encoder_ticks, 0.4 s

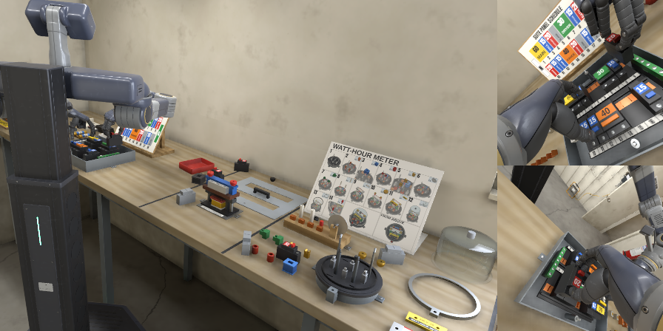R joints 2 86 -82 39 120 -94 -109, 534 39 136, 10 16 -98, -80 59 2, 43, tips 15 16 124, 24 78 125, 6 70 125, -10 43 56, -22 42 51. L joints 54 84 -93 85 91 -50 -11, 565 207 105, 0 0 -100, -77 64 0, 81, tips 15 1 125, 24 -94 125, 7 -95 125, -10 -40 66, -21 -39 59. Torso joints 586. Base. Camera -1147 -631 658, 94 1 -34, 4 -100 9
2075,3022,1115,2487,3416,982,803,43,15,16,124,24,78,125,6,70,125,-10,43,56,-22,42,51,2664,3009,993,3020,3084,1477,1926,81,15,1,125,24,-94,125,7,-95,125,-10,-40,66,-21,-39,59,586,0,0,2048

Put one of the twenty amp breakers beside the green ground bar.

2071,2986,1114,2476,3394,1002,779,28,17,37,120,23,65,123,5,61,122,-11,43,56,-21,41,52,2664,3009,993,3021,3083,1477,1926,81,16,2,124,24,-94,125,7,-95,125,-10,-40,65,-21,-39,59,586,0,0,2048
